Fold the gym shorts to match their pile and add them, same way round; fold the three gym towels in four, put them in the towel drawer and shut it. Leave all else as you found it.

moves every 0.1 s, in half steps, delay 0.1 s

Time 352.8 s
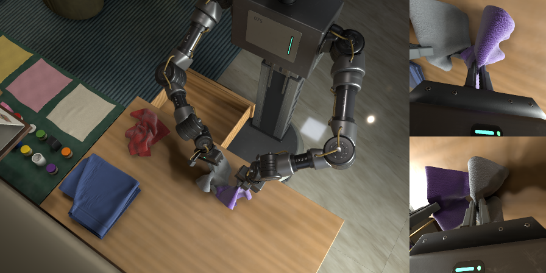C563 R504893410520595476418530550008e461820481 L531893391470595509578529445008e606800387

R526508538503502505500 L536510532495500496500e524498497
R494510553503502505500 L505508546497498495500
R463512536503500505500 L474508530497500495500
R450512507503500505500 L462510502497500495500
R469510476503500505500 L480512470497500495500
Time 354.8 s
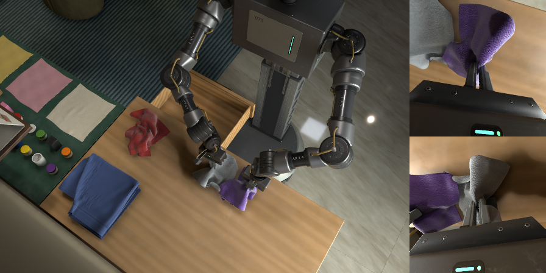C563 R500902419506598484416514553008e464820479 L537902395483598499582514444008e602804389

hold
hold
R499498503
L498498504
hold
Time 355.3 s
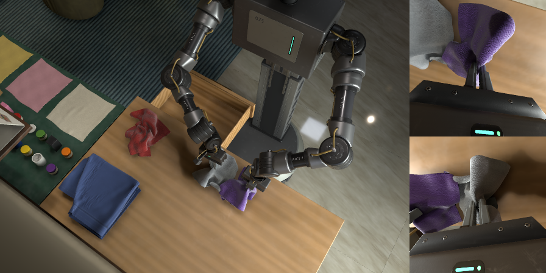C563 R500902419506599484416514553008e464820479 L537902395483598499582514444008e602804389

hold
hold
hold
R502492499 L505490497
R502482496499500503500 L509480492499500498500
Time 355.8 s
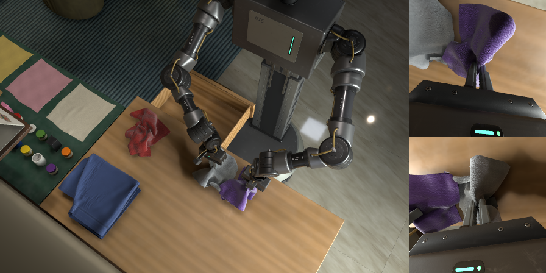C563 R500901418506599484416514553008e464820479 L537901394483598499582514444008e603803389

R506468491500500504500e504474484 L518468484498500497500
R510462489501502506500e506458475 L524462478495500496500
R513456487501502506500e509448469 L530456472495498496500
R517456485501500506500e515448467 L533456470495498496500
R519458481501500506500e522450468 L536458471
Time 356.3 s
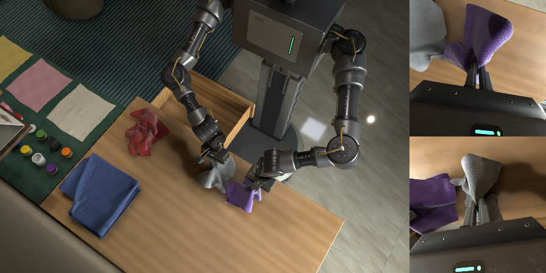C563 R503892415502599484416510554008e465810473 L543892389485599496582510444008e608796386

R519462481501500506500e527450467 L538464470497500495500
R523470479501502506500e531452470 L541472468497498495500
R526476477501502506500e541458468 L545476466495498496500
R533480470501500506500e554454465 L553480461495500496500
R542482465501500506500e565460465 L558482457495500496500
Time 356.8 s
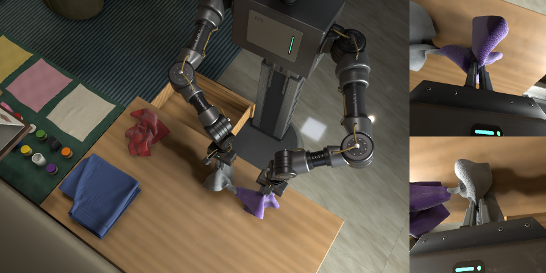C563 R509885409497599485416506554008e475798464 L554884380488599493583506444008e618789384

R545484463500500507500e574472467 L564486454497498495500
R548486464500502507500 L562486455497498495500
R543488467501502506500 L555488460495500496500
R534490472501500506500 L548492466495500496500
R519492481500500504500 L529500478
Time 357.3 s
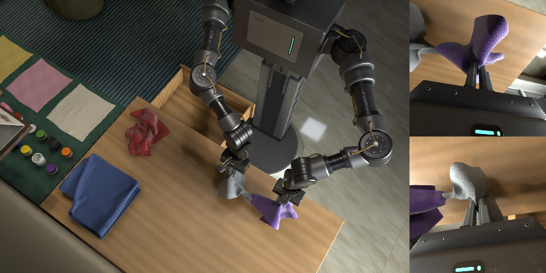C563 R521881400492599486416501555008e494794457 L569881369491599490583502445008e629786384

R506496491500500504500 L510508489498498497500
R489498502 L493532500e481514500
R479500508 L479552508e472526500
R471500513 L472556515e466534502
R468502517 L469552519497500499500e464534503
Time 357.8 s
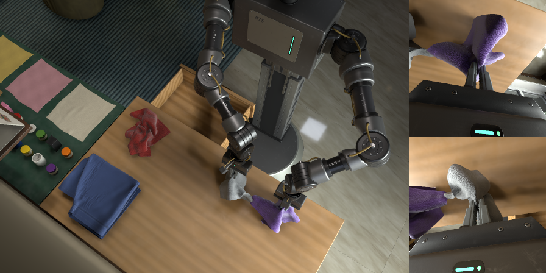C563 R518881400490598486416500555008e494793458 L568890369493599489584500445008e625791384

R466500521 L466544521
R462502526 L462542526
R460502527 L459538525
R459502525 L457540526500500500500
R463502520e459494513 L459540525
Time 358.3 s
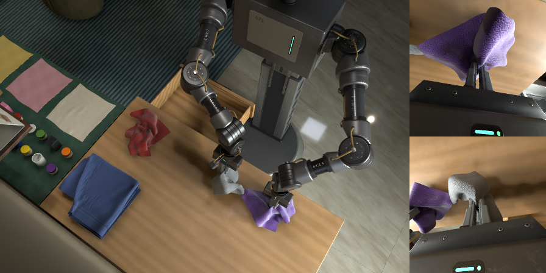C563 R509881406490598485416500555008e481793461 L558902375493599488584500445008e614799386

R465504519e460486515 L459538525
R468504520e467486511 L461538524
R469504519 L459536525
R469504519 L460536527
R468504520 L457534526
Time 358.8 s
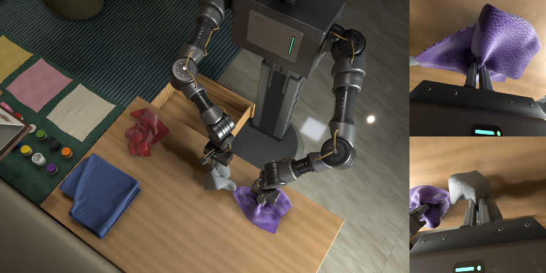C563 R500883411490598486416500555008e472792464 L547911381493599489584500445008e603807390

R466506518 L462532526
R471506518 L462526523
R476504515 L471520518
R481502511 L481516514
R490502506 L491510508
